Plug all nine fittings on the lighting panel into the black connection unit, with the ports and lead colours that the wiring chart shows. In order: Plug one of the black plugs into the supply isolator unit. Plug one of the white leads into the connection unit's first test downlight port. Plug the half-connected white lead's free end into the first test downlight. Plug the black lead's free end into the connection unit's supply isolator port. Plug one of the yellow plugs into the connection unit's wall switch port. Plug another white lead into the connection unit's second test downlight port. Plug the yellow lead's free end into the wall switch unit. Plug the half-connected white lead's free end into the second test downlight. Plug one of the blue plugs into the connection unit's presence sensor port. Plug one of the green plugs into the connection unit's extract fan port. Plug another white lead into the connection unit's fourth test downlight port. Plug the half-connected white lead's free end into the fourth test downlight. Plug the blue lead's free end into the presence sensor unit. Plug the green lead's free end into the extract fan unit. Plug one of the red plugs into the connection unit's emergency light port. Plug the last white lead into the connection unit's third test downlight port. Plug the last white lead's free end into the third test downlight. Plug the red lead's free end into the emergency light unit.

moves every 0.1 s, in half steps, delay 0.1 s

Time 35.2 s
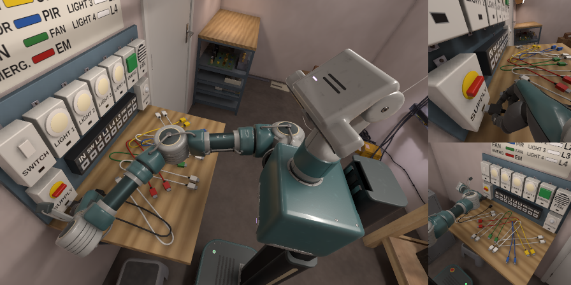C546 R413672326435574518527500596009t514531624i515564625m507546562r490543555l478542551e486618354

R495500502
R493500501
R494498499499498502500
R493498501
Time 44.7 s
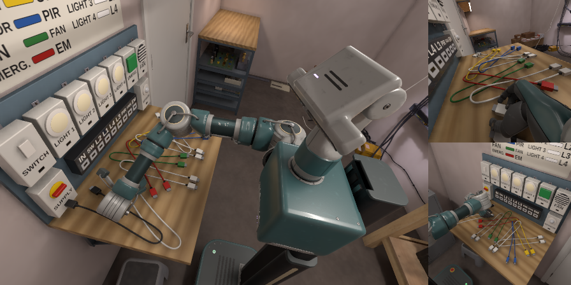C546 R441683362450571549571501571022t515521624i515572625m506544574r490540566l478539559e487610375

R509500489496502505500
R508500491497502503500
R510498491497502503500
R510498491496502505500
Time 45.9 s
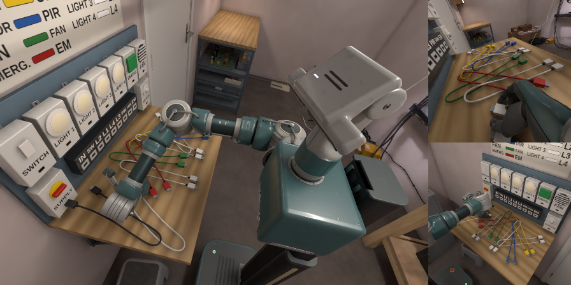C546 R444683359447571547573508568022t514521625i515572625m506544574r490540566l478539559e487610377

R504498495501500498500
R505498493503500497500
R506500492503500497500
R508500492504500495500
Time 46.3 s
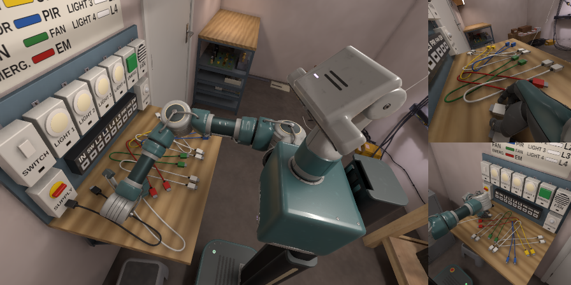C546 R444683358449571548573506568022t516521624i515572625m506544574r490540566l478539559e487610376

R508500491504500495500
R508500491504498495500
R507500490504498495500t498500500
R506500492504500495500
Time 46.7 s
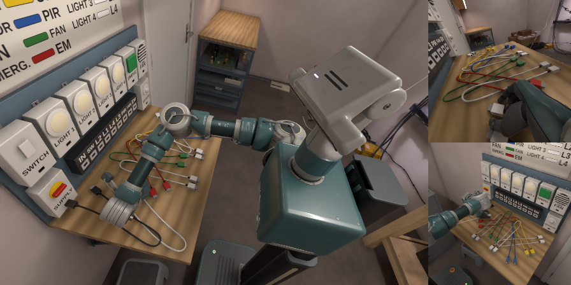C546 R446683357451571550572502569022t516522624i515572625m506544574r490540566l478539559e486611374

R505498493
R504498495503500499500
hold
Rt501500500
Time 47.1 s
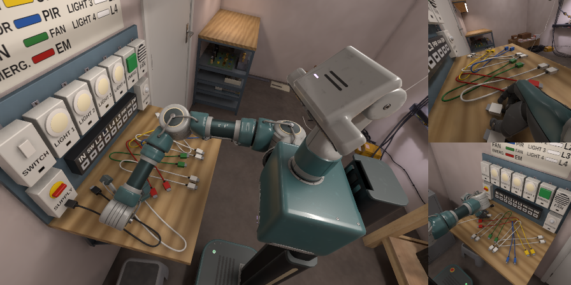C546 R446683356452571551572499569022t514521624i515572625m506544574r490540566l478539559e486611372

hold
Rt501501500
Rt500505500i500495500
hold
Rt500505500
Rt500504500i500495500
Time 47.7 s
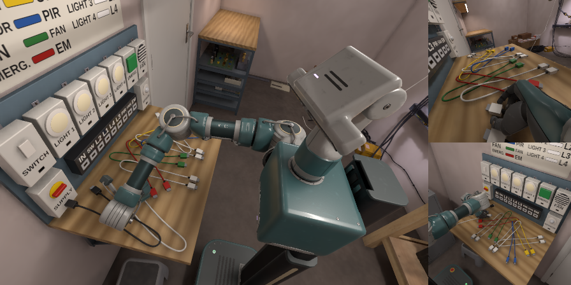C546 R446683356452571551572499569015t515526624i515568625m506544574r490540566l478539559e486611372

Rt500504500i500495500
Rt500504500i500495500
Rt500504500i500495500
Rt500507498i501492498
Rt502521493i504479492m500500497r500500498l501501498
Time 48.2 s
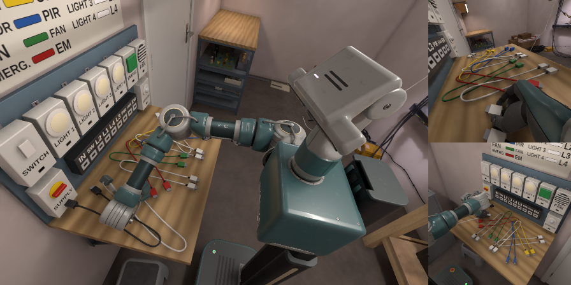C546 R446683356452571551572499569010t515529625i515564626m506544574r490540566l478539559e486611372

Rt504533485i506467484r500500497
Rt504536483i506466482m500500497l501500497
Rt504536483i505465482m500500497r500500497l500500498
Rm500500497r500500497l500500498
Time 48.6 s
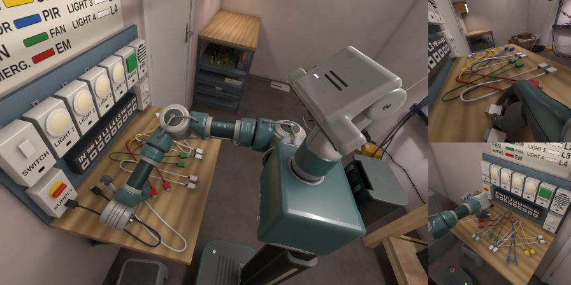C546 R446683356452571551572499569007t515531624i516562625m506544571r490540563l479540557e486611372

Rm500500497r500500497l500500498
R503492499m500500497r500500497l501501498
R503480499e498478499
R497458503500498500500t505535483m500500497r500501497l500501498e497452501
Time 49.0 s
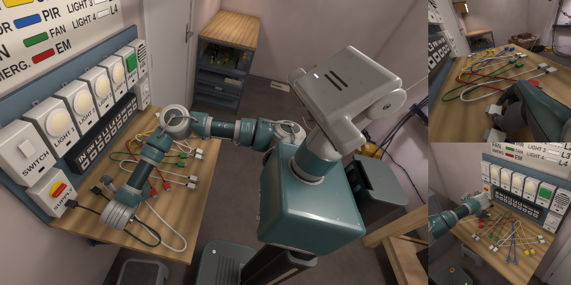C546 R446682356452571551572499569007t515532624i516563625m506544567r490540560l479540554e486609373

R492436509500494500500e498440510
R476426531500484500500m500500497l500500498
R460426557500472500500
R452430580500462500500m500501498r500501499l500501498
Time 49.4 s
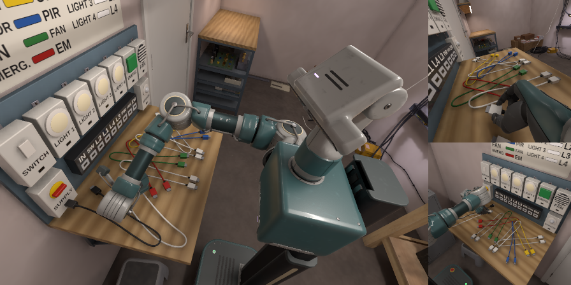C546 R442670361448571547567500575007t515532624i516563625m506544564r490541557l479541552e488596379

R454436591500456500500
R470450594502450501500e555446605
R491466592501448503500r499501499e567462612
R497482577499456502500e565472596
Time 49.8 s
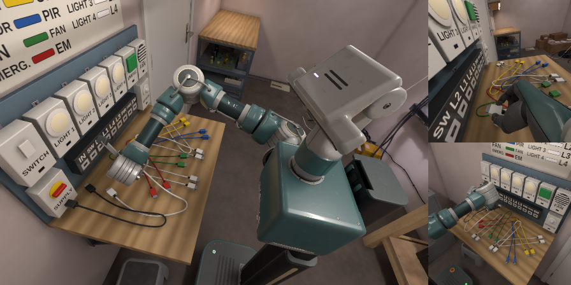C546 R434659379436571528539500592007t515532624i516563625m506545562r490542557l478542551e499584400

R485490559500468500500e549490567
R474496535502480501500e527508538
R469498517
R478498506500498500500
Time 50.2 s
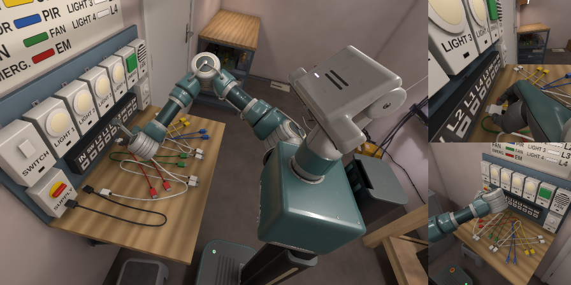C546 R430657390431571514519500598007t515532624i516563625m506545562r490542556l478542551e505583409

hold
hold
hold
hold
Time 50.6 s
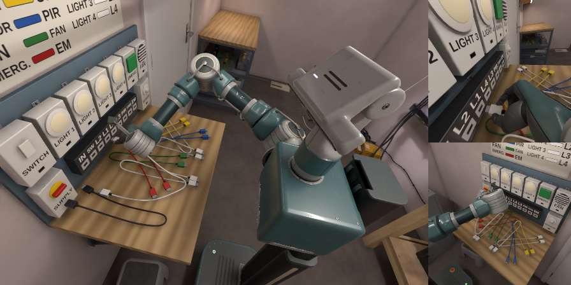C546 R428657390431571513519500598007t515532624i516563625m506545562r490542556l478542551e505583409

R494500498
R488502497t506532486i506468485r500501500
R486504496t505529487i505470486
R488504497t505528489i505472488
